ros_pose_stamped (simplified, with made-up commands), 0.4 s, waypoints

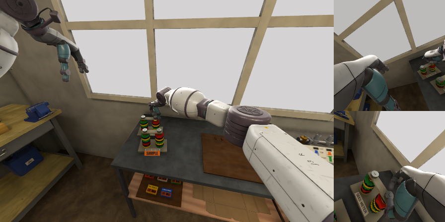R 920 171 148, 1 0 -100, 84 55 1, 16, tips 22 32 134, 30 81 135, 9 54 83. L 669 461 530, 0 0 -100, -99 -17 0, 119, tips 22 14 152, 30 -130 154, 6 -130 154. Base. Camera 172 9 662, 85 9 -52, 10 -99 0
right_pose: {position: {x: 0.9198, y: 0.1712, z: 0.1482}, orientation: {x: 0.476, y: 0.879, z: 0.004, w: 0.002}}
right_gripper: {position: 0.0159}
right_thumb: {thumb_x: 0.0215, thumb_y: 0.0315, thumb_z: 0.1338}
right_index: {index_x: 0.0303, index_y: 0.0812, index_z: 0.1355}
right_middle: {middle_x: 0.0090, middle_y: 0.0545, middle_z: 0.0832}
left_pose: {position: {x: 0.6690, y: 0.4612, z: 0.5300}, orientation: {x: -0.765, y: 0.644, z: -0.001, w: 0.001}}
left_gripper: {position: 0.1190}
left_thumb: {thumb_x: 0.0215, thumb_y: 0.0137, thumb_z: 0.1519}
left_index: {index_x: 0.0299, index_y: -0.1296, index_z: 0.1536}
left_middle: {middle_x: 0.0058, middle_y: -0.1301, middle_z: 0.1545}
base: {forward: 0.0000, left: 0.0000, turn_left: 0.000}

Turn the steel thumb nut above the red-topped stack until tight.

right_pose: {position: {x: 0.9199, y: 0.1714, z: 0.1479}, orientation: {x: 0.483, y: 0.876, z: 0.004, w: 0.001}}
right_gripper: {position: 0.0047}
right_thumb: {thumb_x: 0.0115, thumb_y: 0.0402, thumb_z: 0.1332}
right_index: {index_x: 0.0389, index_y: 0.0721, index_z: 0.1351}
right_middle: {middle_x: 0.0090, middle_y: 0.0544, middle_z: 0.0861}
left_pose: {position: {x: 0.6688, y: 0.4609, z: 0.5305}, orientation: {x: -0.765, y: 0.644, z: -0.002, w: -0.003}}
base: {forward: 0.0003, left: 0.0003, turn_left: 0.000}
